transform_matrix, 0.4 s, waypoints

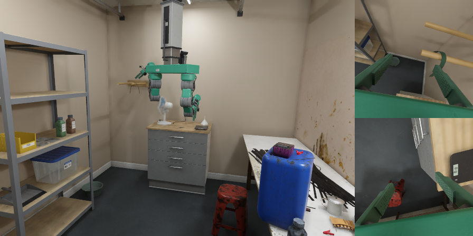R 400 -11 287, 2 10 -99, 85 53 7, 104. L 144 757 747, -39 65 -66, 86 51 0, 104. Base. Camera -1582 -1591 742, 72 67 -18, 69 -73 3
right matrix: -0.530 0.847 0.022 0.400 0.844 0.526 0.103 -0.011 0.075 0.073 -0.994 0.287; gripper: 0.104
left matrix: -0.335 0.859 -0.386 0.144 0.563 0.512 0.649 0.757 0.755 0.000 -0.655 0.747; gripper: 0.104
base: 0.000 0.000 0.000

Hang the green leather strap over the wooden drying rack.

right matrix: -0.530 0.847 0.023 0.401 0.844 0.526 0.103 -0.011 0.076 0.074 -0.994 0.287
left matrix: -0.335 0.859 -0.386 0.143 0.563 0.511 0.649 0.755 0.755 0.000 -0.655 0.747
